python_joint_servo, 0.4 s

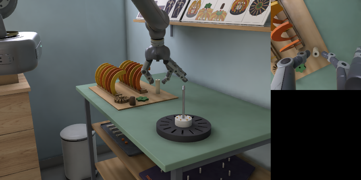R joints -32 63 1 71 0 43 31, 647 419 76, 7 20 -98, 95 -31 0, 35, tips 0 -30 175, 30 125 157, 0 28 178, -30 125 157. Torso joints 866. Base. Camera 232 -800 414, 23 93 -29, 97 -25 -3
arm.servo_j([-0.554, 1.103, 0.024, 1.234, -0.002, 0.750, 0.537])
arm.gripper.move(0.035)
arm.move_thumb(0.000, -0.030, 0.175)
arm.move_index(0.030, 0.125, 0.157)
arm.move_middle(0.000, 0.028, 0.178)
arm.move_ring(-0.030, 0.125, 0.157)
torso.move(0.866)
base.move(0.000, 0.000, 0.000)

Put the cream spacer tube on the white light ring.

arm.servo_j([-0.555, 1.108, 0.025, 1.232, 0.001, 0.743, 0.539])
arm.gripper.move(0.036)
arm.move_middle(0.000, 0.029, 0.178)
arm.move_ring(-0.030, 0.124, 0.157)
